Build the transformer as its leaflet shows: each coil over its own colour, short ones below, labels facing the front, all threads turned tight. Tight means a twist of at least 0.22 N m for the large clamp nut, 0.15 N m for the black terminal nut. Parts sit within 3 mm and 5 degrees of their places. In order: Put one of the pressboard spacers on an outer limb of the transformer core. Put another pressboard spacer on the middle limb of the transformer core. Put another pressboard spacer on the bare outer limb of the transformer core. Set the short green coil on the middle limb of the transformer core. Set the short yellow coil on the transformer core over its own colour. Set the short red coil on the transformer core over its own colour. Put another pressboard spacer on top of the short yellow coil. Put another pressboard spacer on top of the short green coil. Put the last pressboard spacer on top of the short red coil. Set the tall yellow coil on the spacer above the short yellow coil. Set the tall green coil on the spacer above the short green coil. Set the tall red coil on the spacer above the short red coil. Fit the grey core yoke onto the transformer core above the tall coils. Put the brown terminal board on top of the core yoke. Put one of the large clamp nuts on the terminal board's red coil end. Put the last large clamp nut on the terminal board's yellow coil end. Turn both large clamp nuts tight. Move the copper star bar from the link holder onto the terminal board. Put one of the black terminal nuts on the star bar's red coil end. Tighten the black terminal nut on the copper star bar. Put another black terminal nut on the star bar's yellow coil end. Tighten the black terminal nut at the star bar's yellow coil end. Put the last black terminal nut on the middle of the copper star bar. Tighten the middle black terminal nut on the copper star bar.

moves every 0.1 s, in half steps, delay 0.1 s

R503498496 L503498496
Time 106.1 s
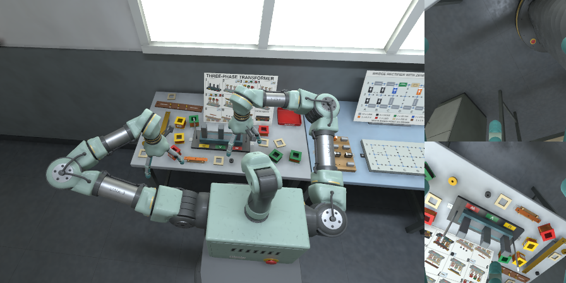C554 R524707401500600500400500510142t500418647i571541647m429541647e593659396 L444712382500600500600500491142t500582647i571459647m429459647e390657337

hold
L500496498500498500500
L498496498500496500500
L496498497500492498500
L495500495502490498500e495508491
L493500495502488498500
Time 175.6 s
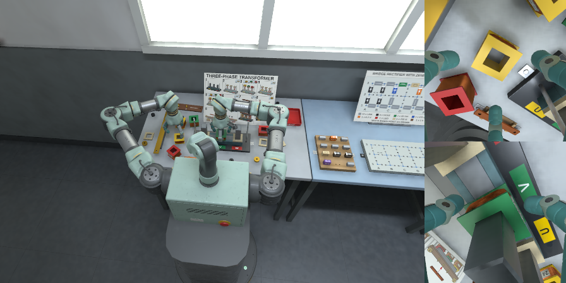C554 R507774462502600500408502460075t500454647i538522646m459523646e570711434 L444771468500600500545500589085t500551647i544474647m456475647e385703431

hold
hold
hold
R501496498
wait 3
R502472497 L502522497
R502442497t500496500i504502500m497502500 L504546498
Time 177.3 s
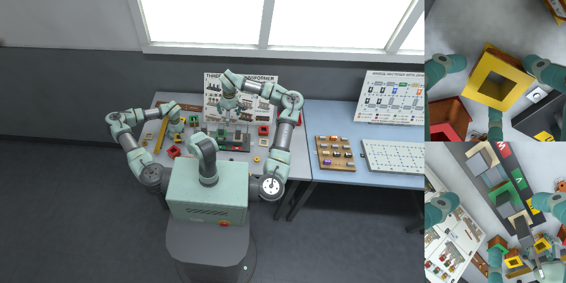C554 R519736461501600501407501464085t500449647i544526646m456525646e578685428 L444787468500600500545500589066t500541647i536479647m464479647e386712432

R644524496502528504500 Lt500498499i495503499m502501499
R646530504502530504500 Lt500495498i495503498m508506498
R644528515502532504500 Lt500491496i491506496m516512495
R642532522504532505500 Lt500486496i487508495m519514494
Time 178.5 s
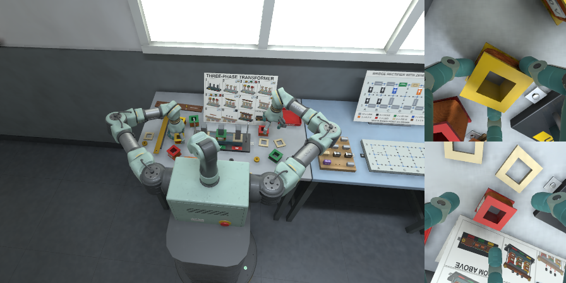C554 R574770469495600506401494510085t500449647i544526646m456525646e617709406 L444787468500600500545500589058t500538647i529483646m466479647e385713432

hold
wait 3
R498496499 L502494497
R496496500
Lt500486496i488504497m515515494
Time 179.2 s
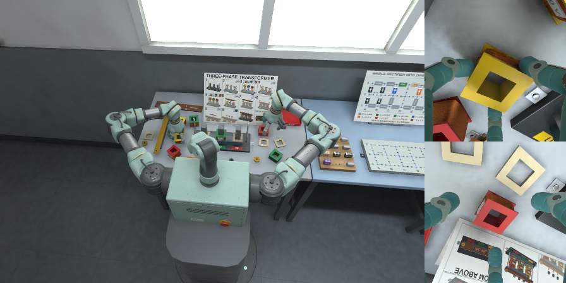C554 R574771469495600507401494510085t500449647i544526646m456525646e617710406 L444787468500600500545500589058t500538647i528483645m465479647e385713432

hold
hold
L499478497500504500500
L501456498500510500500
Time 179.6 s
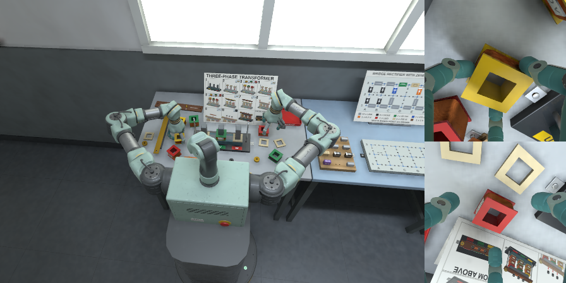C554 R574771469495600507401494510085t500449647i544526646m456525646e616710406 L444787468500600500545500589058t500538647i527482646m464480647e386713432

L501424498502520501500i491505497m517514494
L503400495502530501500
L505380491500542500500
L509372489500550500500
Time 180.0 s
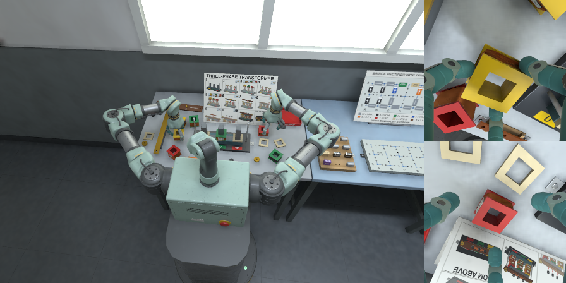C554 R574771469495600507401494510085t500449647i544526646m456525646e616710406 L445776468500600501555499583058t500538647i527482646m464480647e385706431

L515372486500558500500
L523376481499564502500
L532384472499568502500
L544392468497568501500
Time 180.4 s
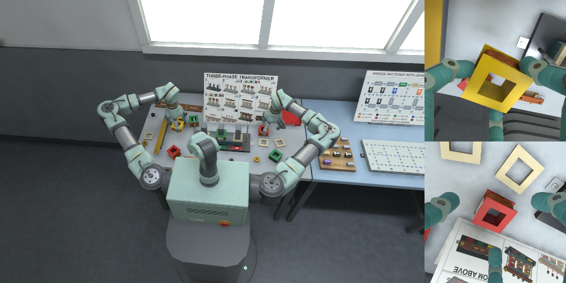C554 R574770469495600507401494510085t500449647i544526646m456525646e617710406 L447753466500600501581499559058t500538647i527483646m464480647e386691430

L558402471498570499500
L571408481500570500500i492506497
L582416494500570500500
L589426506500568500500
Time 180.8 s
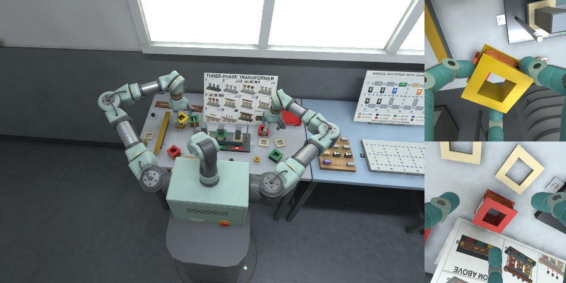C554 R574770469495600507401494510085t500449647i544526646m456525646e616710406 L457735461500600500598500517058t500538647i527483646m464480647e393679431

L591444514500564500500
L587468518500558500500
L574512515500552500500
L559554514501550498500t499486496i493505498m518513494
